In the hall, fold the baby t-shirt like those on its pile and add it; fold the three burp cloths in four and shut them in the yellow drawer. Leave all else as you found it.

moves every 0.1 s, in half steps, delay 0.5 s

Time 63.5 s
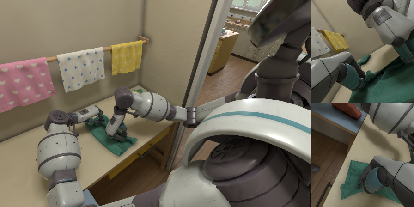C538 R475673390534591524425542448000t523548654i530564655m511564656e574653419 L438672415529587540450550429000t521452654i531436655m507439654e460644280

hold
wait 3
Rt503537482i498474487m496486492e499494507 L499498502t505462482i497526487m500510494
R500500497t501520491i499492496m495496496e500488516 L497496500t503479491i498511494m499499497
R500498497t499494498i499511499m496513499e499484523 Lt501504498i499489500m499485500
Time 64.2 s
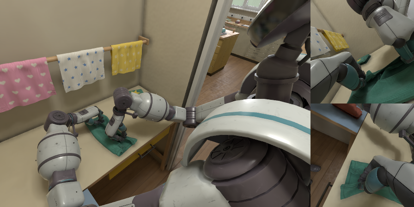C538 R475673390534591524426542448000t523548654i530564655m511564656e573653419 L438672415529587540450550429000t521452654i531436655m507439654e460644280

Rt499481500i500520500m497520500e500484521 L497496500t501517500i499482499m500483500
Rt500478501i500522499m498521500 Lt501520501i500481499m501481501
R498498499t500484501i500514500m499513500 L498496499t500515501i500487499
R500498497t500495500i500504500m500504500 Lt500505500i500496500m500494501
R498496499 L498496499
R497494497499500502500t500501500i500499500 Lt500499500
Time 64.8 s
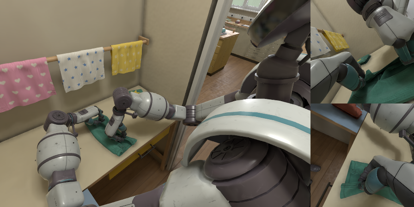C538 R475672389534591525426542448002t521548652i530570655m507571654e573650423 L438672415529587540450550429001t521452652i530430655m505430653e460643280

R497490497497502503500 L500496500499500502500i500501500m500501500
R497486495493502508500 L501496498496500502500
R495480496494502510500 L501494498495500503500
R498476499491502513500 L500494500495500503500
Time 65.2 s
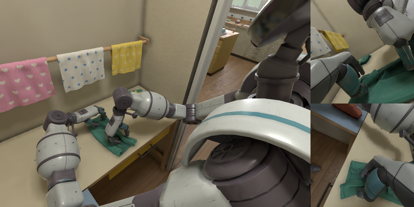C538 R475672389534591524425542448038t521529653i530587655m506587655e573650423 L437671414529587540450550429034t521469653i530415654m506415654e460643279

R499474502490504515500 L500492500495498503500e487486494
R502474504491510516500 L498492499493498505500e485486493
R503474508491516519500 L498490499493498505500
R508478518491524519500 L500492500493500505500
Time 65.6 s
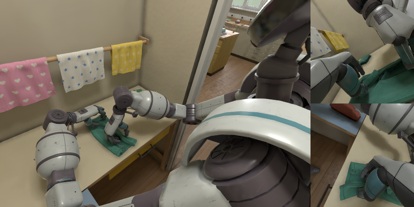C538 R474670388531593521423538448036t521530653i530586655m506586655e574650423 L437670414528588539450548428032t521468653i530416654m506416655e459642279

R515478529493528520500 L500490500493498505500
R523478538494530519500 L500490500493498505500
R528480548494530519500 L500492500493498505500
R533482557493528520500 L500490500493500505500
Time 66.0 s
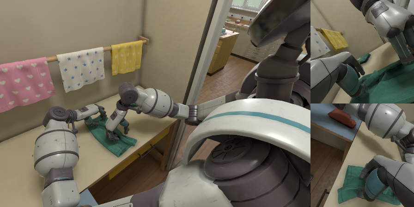C538 R473664388521597514417525450036t521530653i530586655m506586655e580653423 L437669414525590535449543425032t521468653i530416654m506416655e456640278

R536486563494528519500 L498492499493500505500
R537488561494526516500 L500492500495498503500
R534490556495522515500 L500494500496498502500
R527492545498516511500 L500496500497500503500
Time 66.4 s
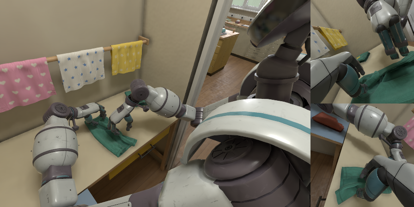C538 R476660394509599506406510467036t521530653i530586655m506586655e593657422 L437667414521593531449538423032t521468653i530416654m506416655e454637278

R519496533499512507500 L500498500497500503500
R510498516
hold
R497500500500500500500
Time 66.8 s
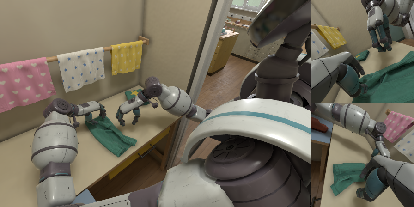C538 R483656406496600500401496486036t521530653i530586655m506586655e610659422 L437665413518595527448533421032t521468653i530416654m506416655e453636278

hold
R500500500
L506498502496500502500
L512498505493502505500
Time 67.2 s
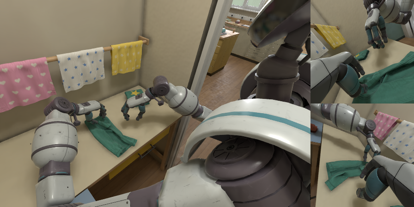C538 R487655412491600500401491493036t521530653i530586655m506586655e615659422 L436665413517595526448531420032t521468653i530416654m506416655e452635278

L518498507489502506500
L523500507485502508500
L526500507482502511500
L523498507483502514500
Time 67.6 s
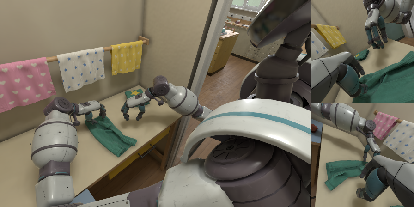C538 R486655412491600500401491493036t521530653i530586655m506586655e615659422 L436665413517595525448530420032t521468653i530416654m506416655e452635279

L522500505481502513500
L520500504481502513500
L516502500481502513500
L511506499482502511500
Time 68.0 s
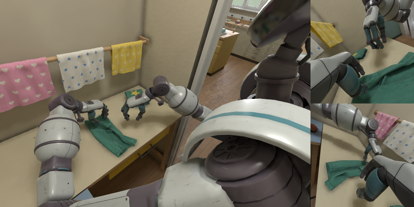C538 R486655412491600500401491493036t521530653i530586655m506586655e615659422 L440665414512598517445520419032t521468653i530416654m506416655e450632281

L510518498482502511500
L508528497485500511500
L506528500488500508500
L506522500490500505500
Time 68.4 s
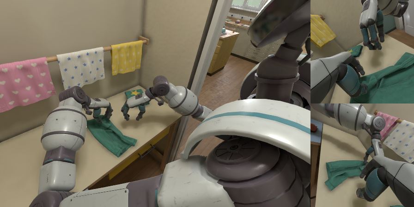C538 R486655412491600500401491493036t521530653i530586655m506586655e615659422 L444665415502600503443504418032t521468653i530416654m506416655e448629286

L503510500
L500504500499500502500
hold
hold
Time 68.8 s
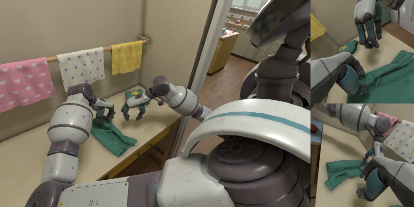C538 R486655412491600500401491493036t521530653i530586655m506586655e615659422 L446669414494599491443490419032t521468653i530416654m506416655e447627290

hold
hold
L497500497t500499500i500501500m500502500
L497500495t500496500i500505500m500505500
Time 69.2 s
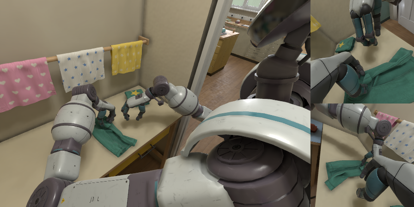C538 R486655412491600500401491493036t521530653i530586655m506586655e615659422 L446671414492599488443486419032t521468653i530416654m506416655e447627291

L497500495t500496500m500505500
L497500495t500496500i500505500m500505500
L495500496t500496500i500505500m500505500
L495500496i500505500m500505500
L497500495t500496500i500505500m500505500
L497500495t500496500i500505500m500505500
